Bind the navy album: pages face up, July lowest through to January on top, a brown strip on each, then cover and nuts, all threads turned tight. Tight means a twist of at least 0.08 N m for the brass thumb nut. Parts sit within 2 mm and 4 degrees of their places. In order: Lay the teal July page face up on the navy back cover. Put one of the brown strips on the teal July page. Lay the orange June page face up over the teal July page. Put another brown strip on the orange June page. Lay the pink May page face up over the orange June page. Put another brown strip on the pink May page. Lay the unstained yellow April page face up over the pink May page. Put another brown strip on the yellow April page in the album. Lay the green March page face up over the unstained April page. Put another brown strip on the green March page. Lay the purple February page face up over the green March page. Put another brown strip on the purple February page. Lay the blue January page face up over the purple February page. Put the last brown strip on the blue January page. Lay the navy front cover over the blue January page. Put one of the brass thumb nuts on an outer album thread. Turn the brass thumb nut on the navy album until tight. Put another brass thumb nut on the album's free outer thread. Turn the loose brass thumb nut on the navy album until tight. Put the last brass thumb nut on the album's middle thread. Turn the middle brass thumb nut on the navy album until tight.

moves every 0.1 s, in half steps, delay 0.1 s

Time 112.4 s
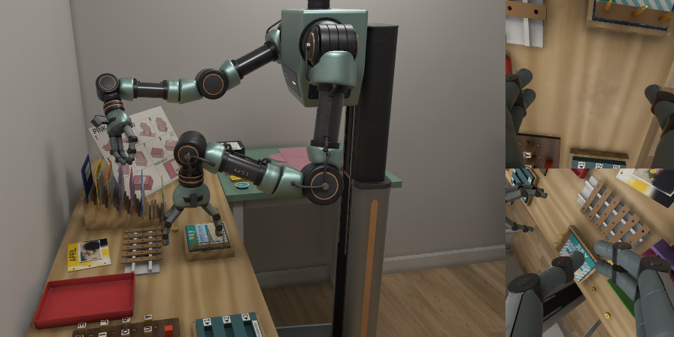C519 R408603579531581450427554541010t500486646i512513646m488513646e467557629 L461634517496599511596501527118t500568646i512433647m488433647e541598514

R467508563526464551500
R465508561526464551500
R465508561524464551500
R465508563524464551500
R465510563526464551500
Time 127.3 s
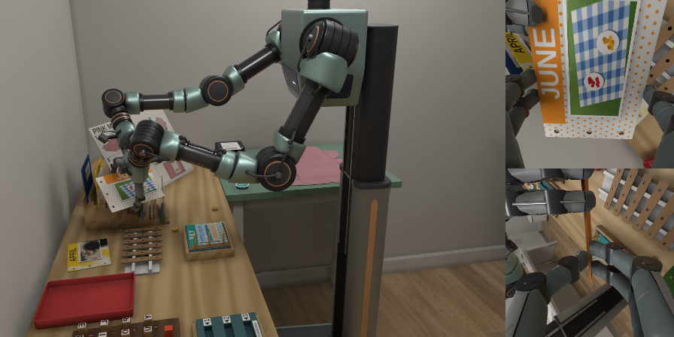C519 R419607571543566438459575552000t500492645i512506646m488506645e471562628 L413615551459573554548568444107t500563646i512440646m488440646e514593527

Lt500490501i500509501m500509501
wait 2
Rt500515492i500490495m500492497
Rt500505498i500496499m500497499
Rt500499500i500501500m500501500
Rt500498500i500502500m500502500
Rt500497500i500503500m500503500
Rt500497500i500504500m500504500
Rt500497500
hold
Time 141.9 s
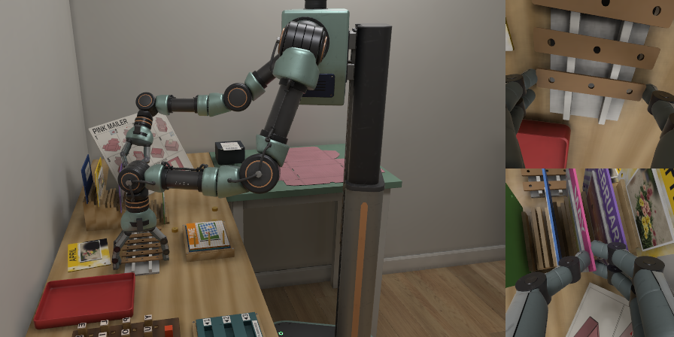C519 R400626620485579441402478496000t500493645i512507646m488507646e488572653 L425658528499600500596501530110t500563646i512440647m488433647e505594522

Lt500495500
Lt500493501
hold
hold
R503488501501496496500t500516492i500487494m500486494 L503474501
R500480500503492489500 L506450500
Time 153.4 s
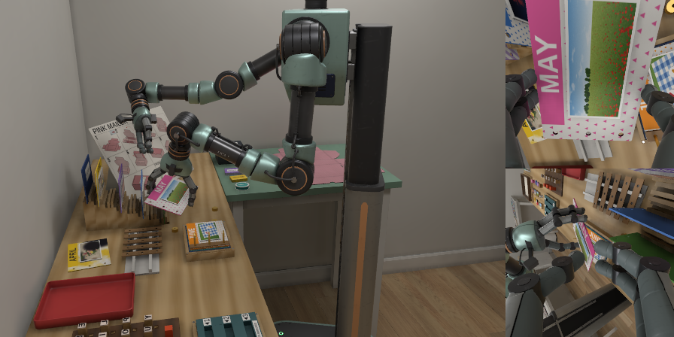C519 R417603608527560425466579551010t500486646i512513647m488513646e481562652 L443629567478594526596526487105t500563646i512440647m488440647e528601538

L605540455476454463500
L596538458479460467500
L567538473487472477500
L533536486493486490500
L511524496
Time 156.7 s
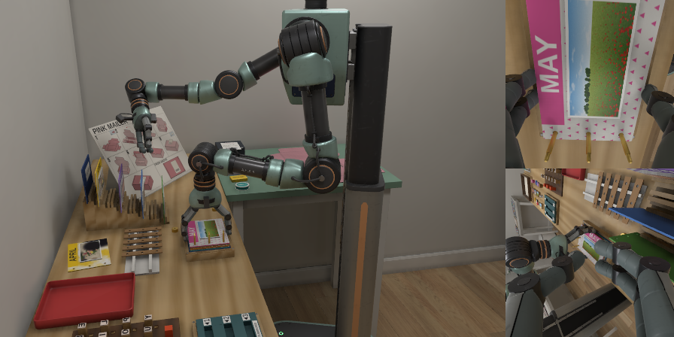C519 R417603608527560425466579551010t500486646i512513647m488513646e481561653 L466653556499600509598499519106t500563646i512440647m488440647e545600538

Lt500503500i500497500m500497500
Lt500504500i500496500m500496500
Lt500504500i500495500m500495500
hold
hold
hold
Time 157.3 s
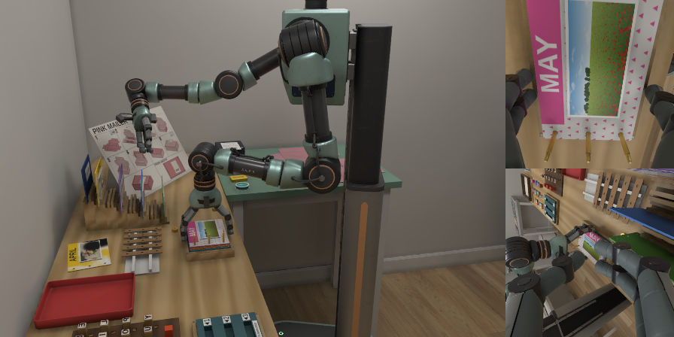C519 R417603608527560425466579551010t500486646i512513647m488513646e481561653 L466653556499600509598499519117t500568646i512434647m488434647e545600538

Lt500499500
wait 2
L502478499
L495460497498498501500
L464462484498496501500
L430480469496494501500
L405492458494494500500
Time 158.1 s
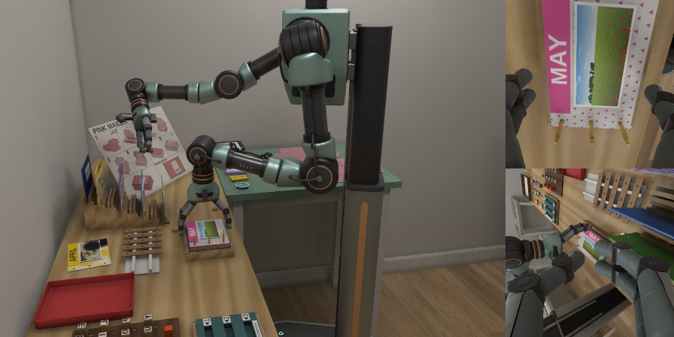C519 R417603608527560425466579551010t500486646i512513647m488513646e481561653 L465648555499600508598499520118t500568646i512433647m488433647e542600537

L398496454494494500500
L398496456494494500500
L400498456494494502500
L406500460494494502500
L420504464494494502500
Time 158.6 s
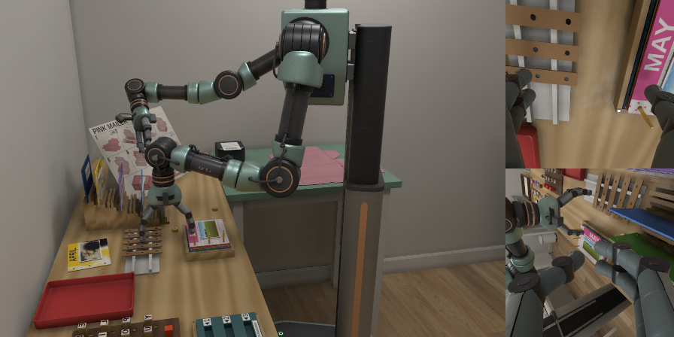C519 R417603608527560425466579551010t500486646i512513647m488513646e481561653 L440646544499600503597500525118t500568646i512433647m488433647e516599528

L442510474
L466514483498498501500
L485508492
L496500499
hold
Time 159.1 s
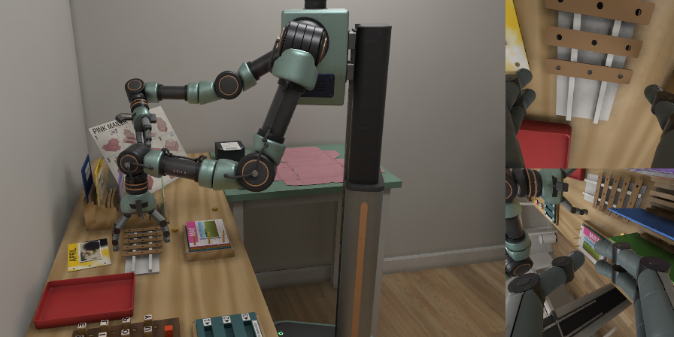C519 R417603608527560425466579551010t500486646i512513647m488513646e481562653 L423649537499600500596501529118t500568646i512433647m488433647e503595527

hold
hold
hold
L503518501
L503536503501498502500
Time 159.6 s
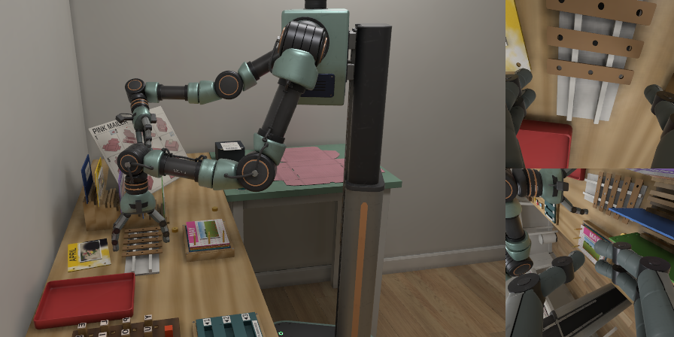C519 R417603608527560425466579551010t500486646i512513647m488513646e481562653 L423649537499600500596501529118t500568646i512433647m488433647e503595527

L503542503
L503534501
L502520499
hold
hold
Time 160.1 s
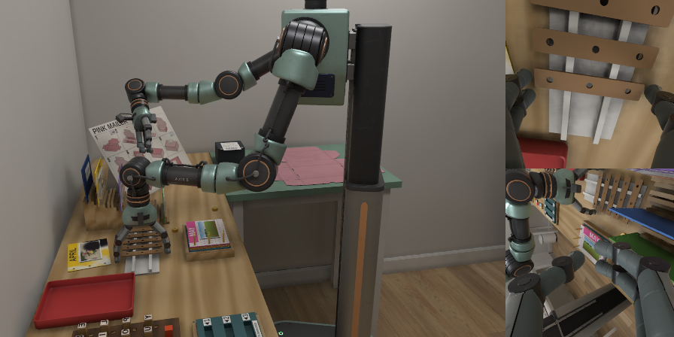C519 R417603608527560425466579551010t500486646i512513647m488513646e481562653 L423658537498600500596502529118t500568646i512433647m488433647e504595529

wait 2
Lt500497500i500504500
Lt500494501i500508501
hold
Lt500494501i500507501
Li500507500
Lt500496500i500508501
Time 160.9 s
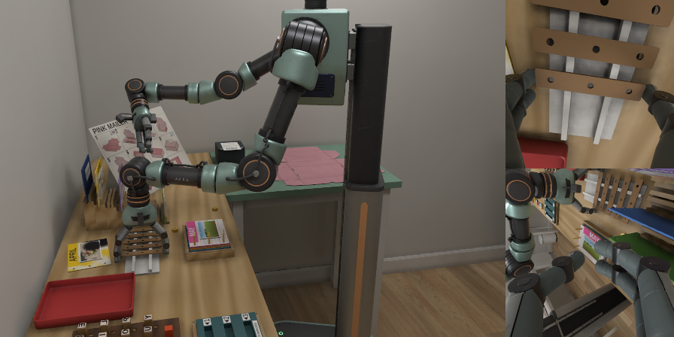C519 R417603608527560425466579551010t500486646i512513647m488513646e481562653 L423658537498600500596502529110t500563646i512439648m488433647e504595529

Lt500496500
Li500507501
Lt500493501
Lt500491501
hold
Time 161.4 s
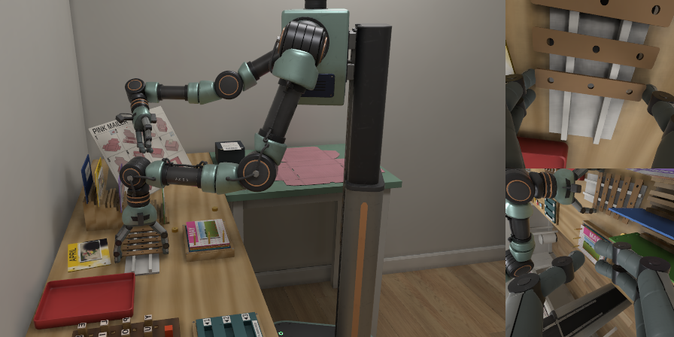C519 R417603608527560425466579551010t500486646i512513647m488513646e481562653 L423658537498600500596502529109t500563646i512440647m488433647e504595529

hold
L509476501
L521454502i500509501
L549438504
L575430506t500494501
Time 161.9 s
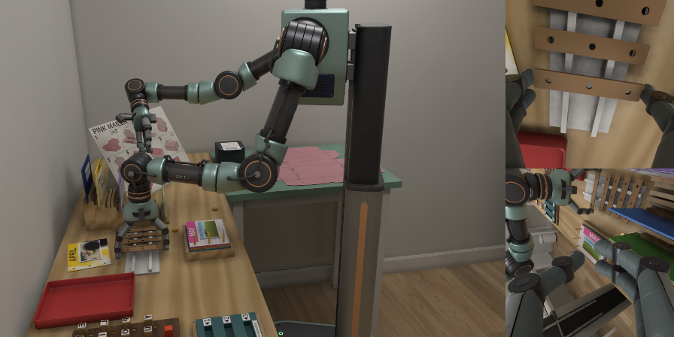C519 R417603608527560425466579551010t500486646i512513647m488513646e481562653 L425654537498600500596502529108t500561646i512439647m488433647e506596528

L592430507
L605434507
L611454507
L618472509
L616492508
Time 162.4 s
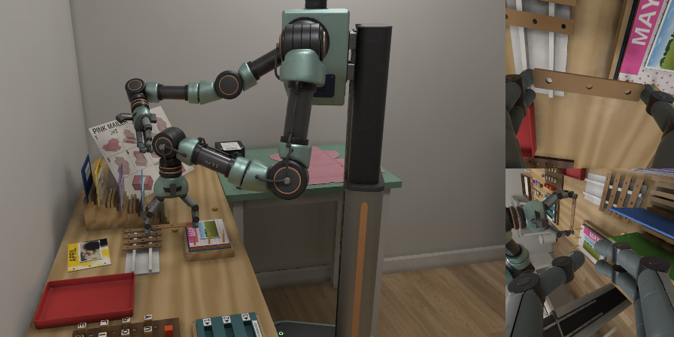C519 R417603608527560425466579551010t500486646i512513647m488513646e481561653 L448638539497600500596503529108t500561646i512439647m488433647e525598520

L603508508501498497500
L569524506
L535530504
L513522502
hold
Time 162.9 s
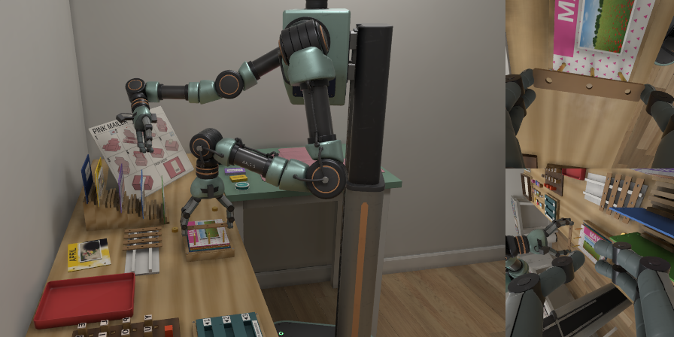C519 R417603608527560425466579551010t500486646i512513647m488513646e481561653 L469640540498600501595502530108t500561646i512439647m488433647e546596518

hold
hold
L504502501499502498500
L504506501
L503508501
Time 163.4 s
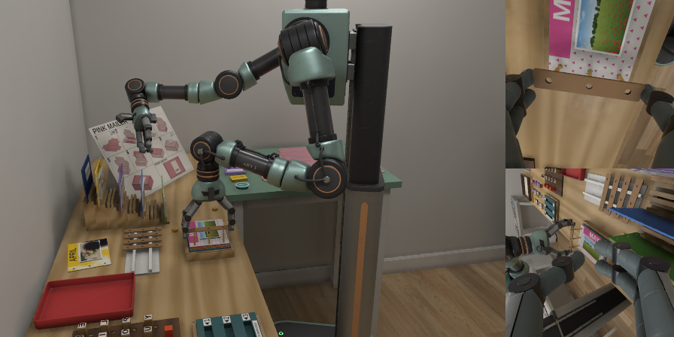C519 R417603608527560425466579551010t500486646i512513647m488513646e481561653 L470642541499600501595501530108t500561646i512439647m488433647e546596518

L502508499
L502508499
L502506499
hold
L503500501
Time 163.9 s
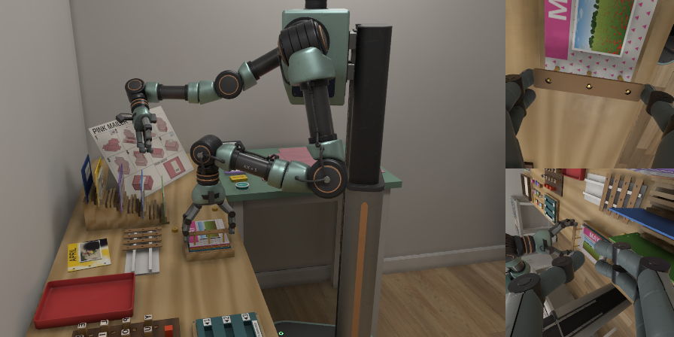C519 R417603608527560425466579551010t500486646i512513647m488513646e481561653 L470645540500600501596500529108t500561646i512439647m488433647e547596519

hold
hold
L501502502
L501508502
L501518502
L503524501
